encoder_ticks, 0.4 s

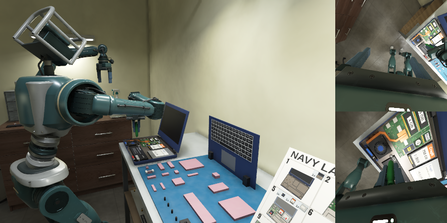R joints 77 22 -81 91 -102 95 27, 466 -53 115, 0 0 -100, 66 -75 0, 17. L joints 141 37 -124 81 -52 98 -146, 470 249 407, 0 0 -100, 0 -100 0, 110. Torso joints 408. Base. Camera -335 -930 490, 77 60 -21, 62 -79 -1
2928,2293,1129,3089,890,3125,2360,17,3657,2470,641,2966,1455,3168,391,110,408,0,0,2048

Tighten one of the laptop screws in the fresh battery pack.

2887,2288,1168,3085,852,3145,3001,0,3655,2467,641,2961,1456,3169,389,110,408,0,0,2048
